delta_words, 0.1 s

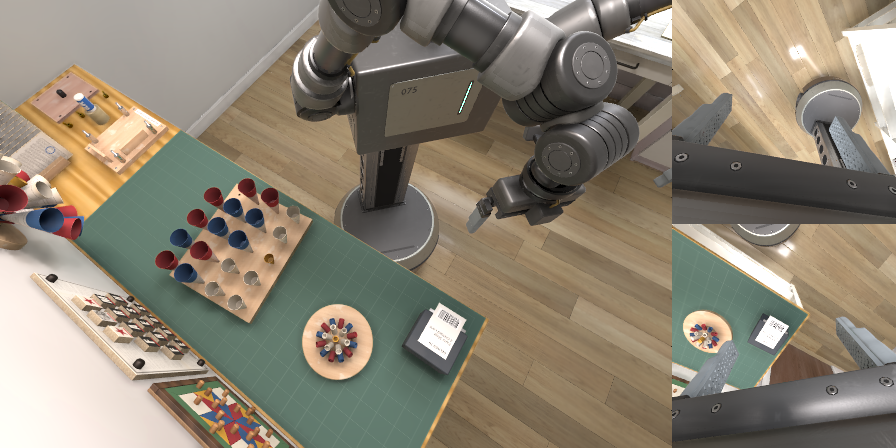R 264 520 228, 0 100 0, 98 0 18, 110. L 711 617 360, 0 100 0, -98 0 -18, 110. Base. Camera 925, -6 91 40, 100 7 0

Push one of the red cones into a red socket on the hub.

R away 1 tipaway 0 L left 1 away 1 tipaway 0 B500500427
